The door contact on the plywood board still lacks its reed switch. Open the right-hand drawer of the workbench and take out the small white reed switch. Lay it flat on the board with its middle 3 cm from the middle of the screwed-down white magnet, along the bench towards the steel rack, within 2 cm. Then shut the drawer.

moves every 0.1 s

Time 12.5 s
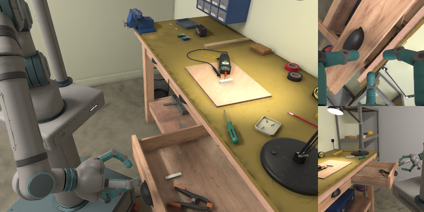C537 R480654366578550538541414531059t500461669i534520669m466519669e403536402

R520482514487493521500
R526488517487493521500
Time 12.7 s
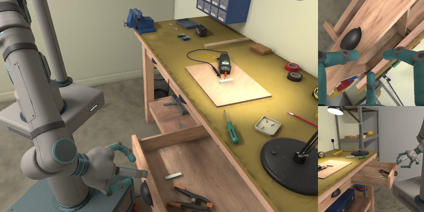C537 R482651368570562536549422539059t500461669i534520669m466519669e403530412

R530494519487493520500
R533497520487494519500
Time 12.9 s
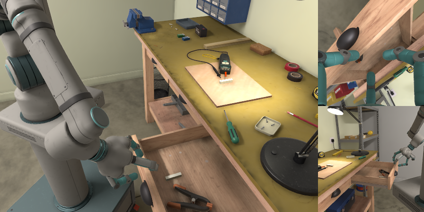C537 R488649372557576533558435549059t500461669i534520669m466519669e404527417

R534499521487494519500
R534499521487494519500
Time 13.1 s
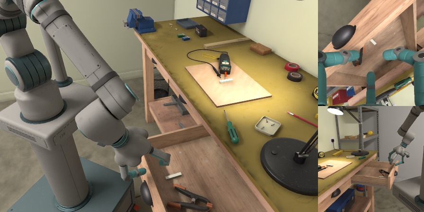C537 R497649377540588525565453560059t500461669i534520669m466519669e408525420

R534500522487494519500
R535502522487495519500
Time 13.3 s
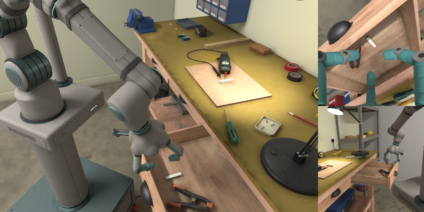C537 R504650382525595518568470567059t500461669i534520669m466519669e414525422

R532510519487495518500
R527521516489495515500
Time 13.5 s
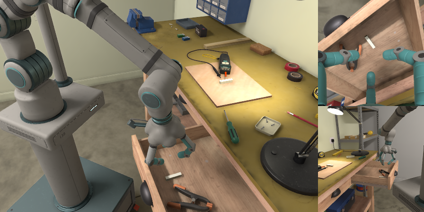C537 R511651386510599509568487572059t500461669i534520669m466519669e423528424

R519532511492496512500
R512540506494498509500
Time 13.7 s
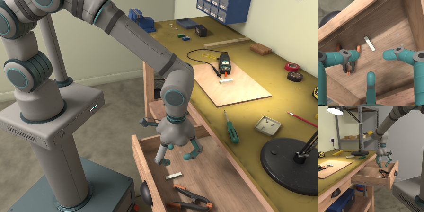C537 R515658389499600503566498575059t500461669i534520669m466519669e432533424

R507536503495499505500
R504525502497499502500
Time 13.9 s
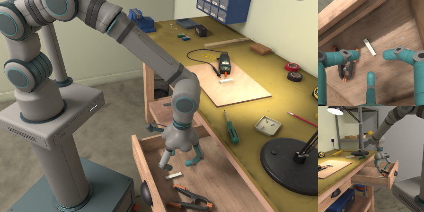C537 R517667389494600499565505576059t500461669i534520669m466519669e438538425

R502513500499499501500
hold
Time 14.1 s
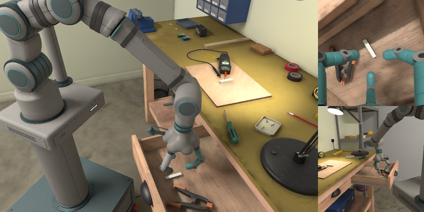C537 R517670389493600498565506576059t500461669i534520669m466519669e440539425

hold
hold
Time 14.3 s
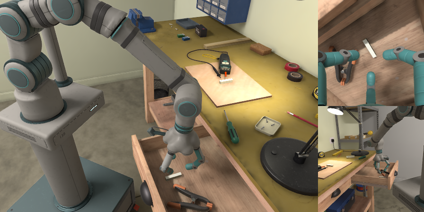C537 R517670389493600498565506576059t500461669i534520669m466519669e440539425

R499507499t500501499i498499496m502499496
R498515498t500504494i495497493m505498493
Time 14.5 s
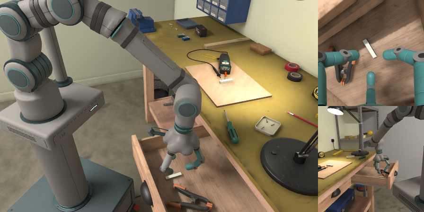C537 R517671389493600498565506576058t500461669i534519668m467519668e441540425

R497522497t500505493i496498493m504498493
R498524497i496498495m504498495
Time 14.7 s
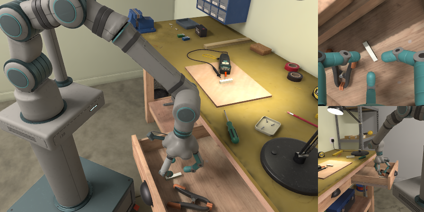C537 R517676389493600498564506576050t500465664i530517663m470517663e442542424

R499522497i496498498m504498498
R499517498t500500499m504498500
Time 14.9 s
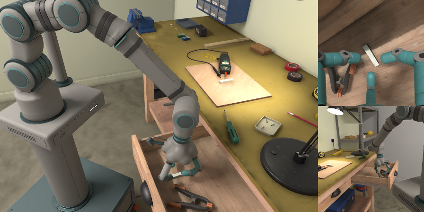C537 R516682388493600498564506576046t500466662i528516661m472516661e444545423

R499512499t500501499i497498500m503498500
R499510499t500503499
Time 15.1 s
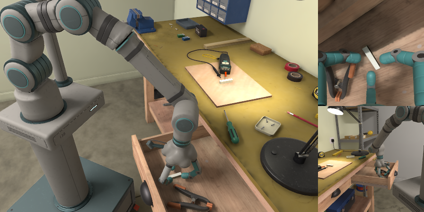C537 R516685388493600498564506576043t500466661i526515661m474515661e445546423

R500509499t500504500
R500508500t500500501
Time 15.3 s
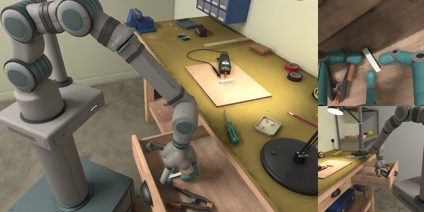C537 R516687387493600498565506576040t500469661i525515661m475515661e446547423

Rt500500499i496498498m504498498
R500501500t500501500i500500499m499500500
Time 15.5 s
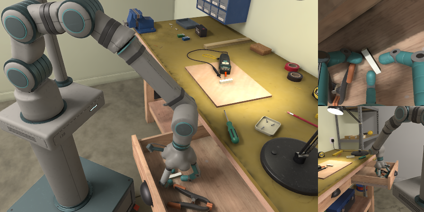C537 R516688388493600498565506576040t500468661i525514661m475514660e447548423

Ri501500500m499500500
Rt500502500i502501501m498501501
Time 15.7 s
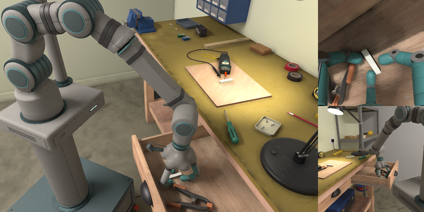C537 R516688388493600498565506576038t500470661i524514660m476514660e447548422

Rt500505500i497498501m503498501
Rt500505500
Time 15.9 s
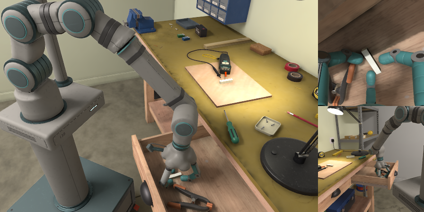C537 R516688387493600498565506576038t500471661i525514661m475514660e447548423

Rt500505500i496498500m504498500
Rt500504500i495498500m504498500
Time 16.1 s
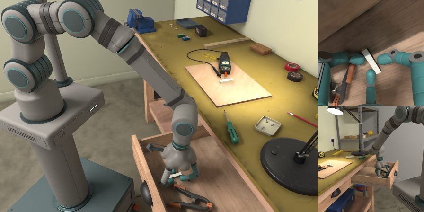C537 R516688387493600498565506576031t500475661i522512661m478512661e447548423

Rt500504500i495498500m504498500
Rt500504500i496497500m504498500
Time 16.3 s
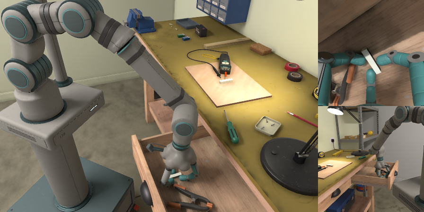C537 R516688387493600498565506576025t500477661i519511661m480511661e447548423

Rt500504500i496497500m504498500
Rt500504500i496497500m504498500
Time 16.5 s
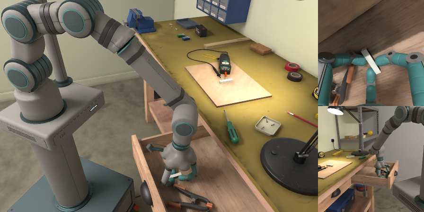C537 R516688387493600498565506576021t500480661i517510661m482510661e447548423

Rt500505500i499500500m504498500
Rt500505500i500500499m500501500
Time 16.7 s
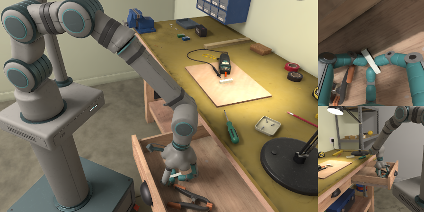C537 R516688387493600498565506576018t500481661i517509662m484509661e447548423

Rt500501498i496498497m503499498
Rt500502497i491495494m505497496
